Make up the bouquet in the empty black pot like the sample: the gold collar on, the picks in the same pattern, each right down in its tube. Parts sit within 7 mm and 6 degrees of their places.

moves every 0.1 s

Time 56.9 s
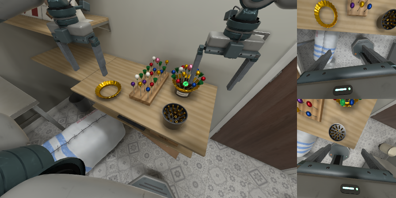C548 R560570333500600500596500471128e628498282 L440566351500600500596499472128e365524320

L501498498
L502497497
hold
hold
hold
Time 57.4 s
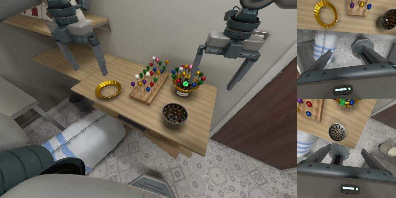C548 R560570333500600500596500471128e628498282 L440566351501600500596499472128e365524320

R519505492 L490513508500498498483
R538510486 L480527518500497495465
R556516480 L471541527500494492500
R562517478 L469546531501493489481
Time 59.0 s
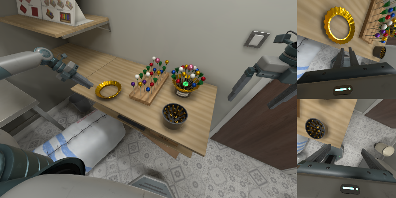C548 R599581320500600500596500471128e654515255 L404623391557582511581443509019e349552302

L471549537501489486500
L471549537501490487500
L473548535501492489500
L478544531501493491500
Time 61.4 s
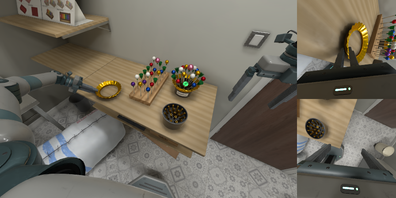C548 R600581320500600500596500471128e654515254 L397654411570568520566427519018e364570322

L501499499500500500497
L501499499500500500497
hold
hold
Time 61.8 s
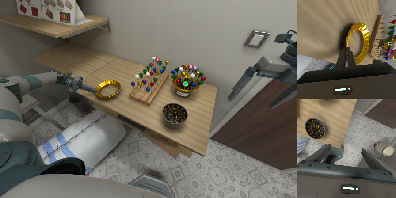C548 R600581320500600500596500471128e654515254 L397654411570568520566427519008e364570322

L500498498500500500497
hold
L500499498
hold
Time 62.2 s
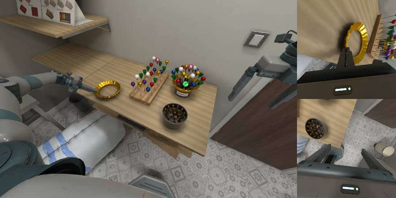C548 R600581320500600500596500471128e654515254 L397654411570568521566427519003e364570322

hold
hold
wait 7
L501499499500500501504
hold
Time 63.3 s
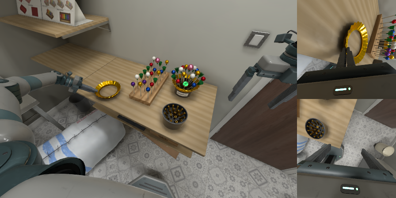C548 R600581320500600500596500471128e654515254 L397654411570568521566427519005e364570322

L501498499500500500497
hold
hold
hold
hold
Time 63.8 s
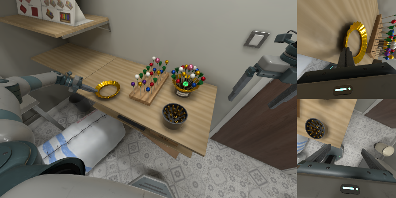C548 R600581320500600500596500471128e654515254 L397654411570568521565427518003e364570322

L500499499500500501509
hold
L501499499499500501509
L501499499500500500509
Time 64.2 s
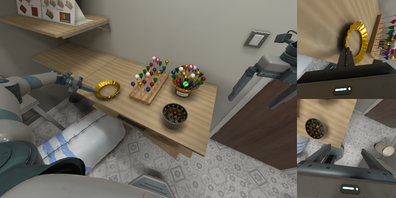C548 R600581320500600500596500471128e654515254 L397654411570568521566427519004e364570322

L501499499500500500509
L501499498500500500509
L501498498500500500509
L501498498500500500509
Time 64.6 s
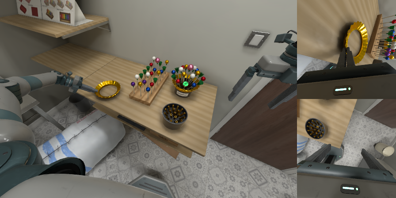C548 R600581320500600500596500471128e654515254 L397654411570568520566427519004e364570322

L500498499500500501509
hold
hold
L505483488500500500509e487491487
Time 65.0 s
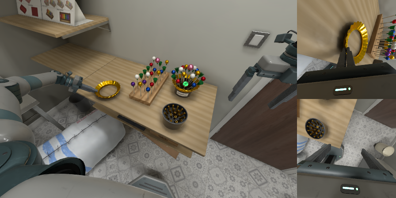C548 R600581320500600500596500471128e654515254 L397654411570569520566427519004e364570322

L509467477500501500500e474485470
L516458460e463475456
L523461448500503499500e465475452
L530469440500504499500
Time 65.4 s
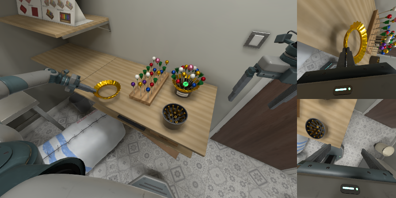C548 R600581320500600500596500471128e654515254 L402643399570569520567428518004e354563309

L536476439500505499500
L541480440500505499500
L545482442500505499500
L548483444500505499500
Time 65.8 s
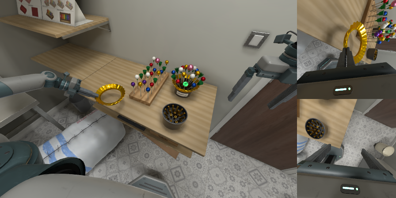C548 R600581320500600500596500471128e654515254 L415636379571569516567427514004e345556295

L551484446500506499500
L554485449500506499500
L558487453499506499500
L560488457499506500500
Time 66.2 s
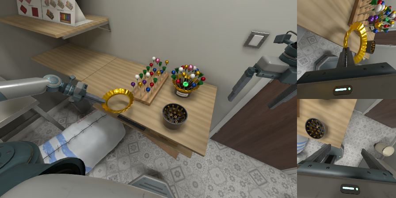C547 R600581320500600500596500471128e654515255 L433632363572569512568427510004e343553288

L563489461500506500500
L565489465500506499500
L567490469500506499500
L569491473500505499500
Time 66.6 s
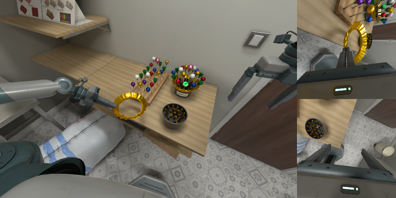C547 R600581320500600500596500471128e654515255 L455629352572569507569427506004e344555292

L570492477500505499500e520518542
L571493482500505499500e525517549
L572494486500505500500
L573495490500505500500
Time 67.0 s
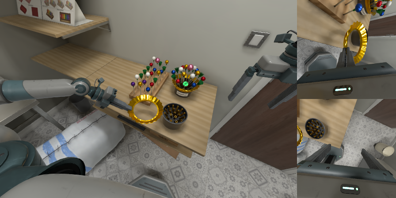C548 R600581320500600500596500471128e654515255 L478626346573569503569427502004e352560307

L573496493500504500500
L573497498500504499500
L571498501e556518557
L567500505501503499500
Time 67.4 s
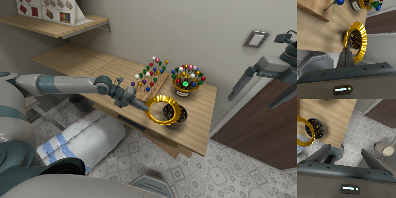C548 R600581320500600500596500471128e654515254 L502626345573568499568427499004e368567327

L560503506
L547506507501502500500
L535508506
L519505503
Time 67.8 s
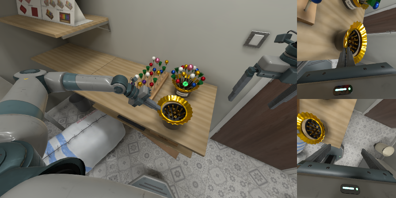C548 R599581320500600500596500471128e653515254 L518628348573569498569427497004e383572339

L508503501
hold
hold
L500499499
hold
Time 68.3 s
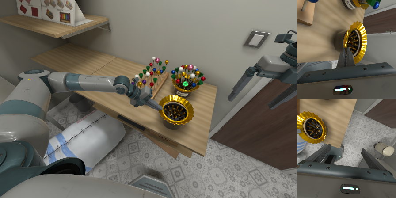C548 R600581320500600500596500471128e654515254 L519629348573568498568427497004e386573340

L500500499500500499500
L501501499499500498500
L501503499
L500505499500500498500
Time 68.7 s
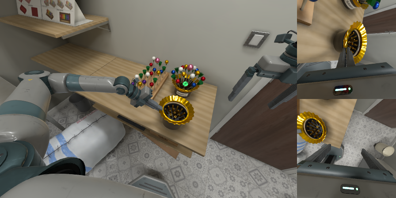C548 R600581320500600500596500471128e654515254 L519630348574567498567426497004e386574340

L500506499
L499507499
L500507499
L500507499
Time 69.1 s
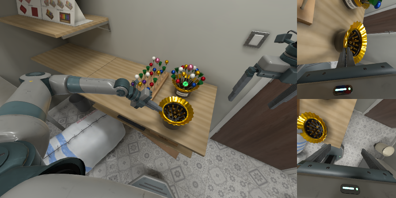C548 R600581320500600500596500471128e654515254 L519632348575567498567425497004e385575340

L500507499
L499506499
L500507499500500500509
hold
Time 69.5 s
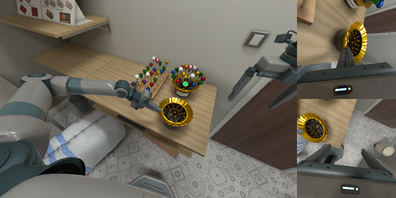C548 R600581320500600500596500471128e654515254 L519635348575567498567425497004e386576339

L500503499
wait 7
L499499499
hold
L498499499
hold
hold
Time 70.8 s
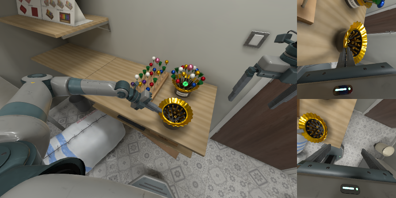C548 R599581320500600500596500471128e654515254 L519635348574567498567425497004e385577339

L499499499500500500516
hold
hold
L490490501
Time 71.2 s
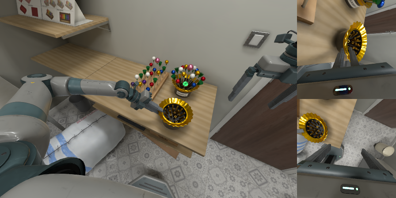C548 R600581320500600500596500471128e654515254 L519635348574567498567425497020e385577339

L477477503500500501500
L469465514500498505500
L469459527500497509500e488462500
L474459541500496513500e502461509
